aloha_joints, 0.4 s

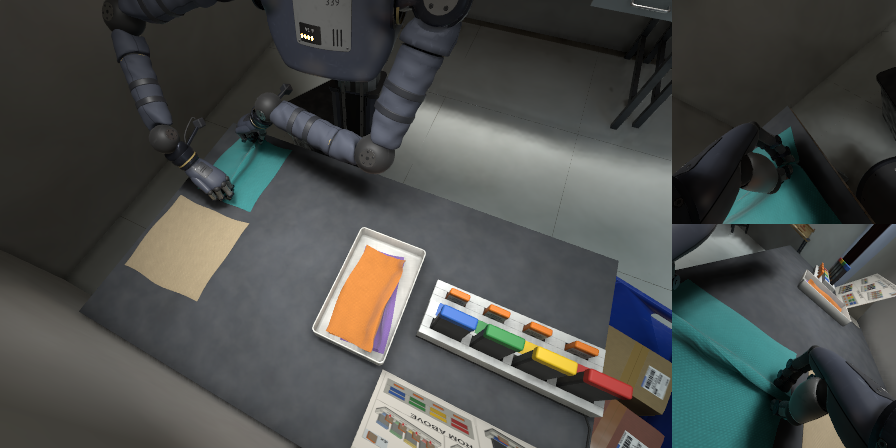R joints 21 71 -64 106 -82 35 111, 337 -274 16, 0 0 -100, 19 98 0, 15, tips 15 27 126, 24 57 126, 6 57 125, -10 41 66, -22 39 59. L joints 32 -9 -100 92 31 -57 4, 135 -251 33, 0 0 -100, 20 98 0, 0, tips 14 -43 123, 23 -56 125, 6 -57 124, -10 -43 56, -22 -42 51. Torso joints 796. Base. Camera 773 282 891, -43 -21 -88, -32 94 -6
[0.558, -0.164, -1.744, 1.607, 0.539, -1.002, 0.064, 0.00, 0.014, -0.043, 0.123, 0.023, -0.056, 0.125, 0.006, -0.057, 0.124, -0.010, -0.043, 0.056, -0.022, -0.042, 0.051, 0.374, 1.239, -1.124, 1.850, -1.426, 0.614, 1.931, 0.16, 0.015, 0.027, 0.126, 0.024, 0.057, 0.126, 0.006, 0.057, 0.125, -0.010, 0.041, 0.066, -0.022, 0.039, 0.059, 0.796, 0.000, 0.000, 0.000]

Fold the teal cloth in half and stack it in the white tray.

[0.559, -0.165, -1.744, 1.605, 0.540, -1.002, 0.064, 0.00, 0.017, -0.055, 0.118, 0.022, -0.047, 0.122, 0.006, -0.050, 0.121, -0.010, -0.043, 0.055, -0.021, -0.041, 0.051, 0.371, 1.236, -1.123, 1.844, -1.417, 0.612, 1.920, 0.00, 0.015, 0.030, 0.124, 0.024, 0.047, 0.125, 0.006, 0.049, 0.126, -0.010, 0.041, 0.066, -0.021, 0.039, 0.058, 0.796, 0.000, 0.000, 0.000]
